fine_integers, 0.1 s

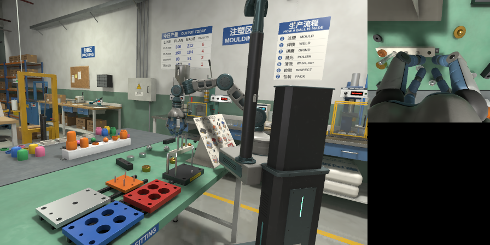R 421 369 956, 0 0 -100, 4 100 0, 27, tips 0 -23 157, 23 0 157, 0 23 157, -23 0 157. Base. Camera -813 650 1207, 96 -26 -15, -25 -97 5
42146,36858,95628,-657,-31403,21,2726,0,-2326,15720,2331,0,15746,0,2300,15710,-2306,0,15710,0,0,0

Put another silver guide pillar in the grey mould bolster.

45431,34771,94815,-668,-31442,28,2753,0,-2347,15728,2320,0,15750,0,2294,15683,-2336,0,15684,-2,0,3
